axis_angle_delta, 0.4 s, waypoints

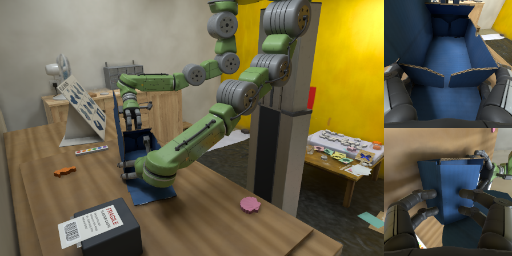R 549 -78 91, 10 73 -68, 5 68 73, 38, tips 19 -27 130, 18 27 130, -18 28 131, -18 -27 130. L 558 108 42, -5 -90 -42, -100 5 1, 126, tips 19 83 138, 18 -82 141, -18 -77 143, -18 72 146. Base. Camera 719 849 442, -39 -86 -34, -91 42 -2

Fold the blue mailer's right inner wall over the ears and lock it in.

right position: 0.8 0.3 -1.4; rotation: -0.88 -0.37 -0.30 27.5; gripper: 3.8; thumb: -0.1 0.1 0.0; index: 0.0 0.1 0.0; middle: 0.0 0.0 0.0; ring: 0.0 -0.1 0.1
left position: -0.1 -0.2 -0.2; rotation: -0.42 -0.29 0.86 0.8; thumb: 0.0 0.1 0.0; index: 0.0 0.5 0.3; middle: 0.0 1.4 0.4; ring: 0.0 -2.0 0.5
base: 0.0 -0.1 0.0
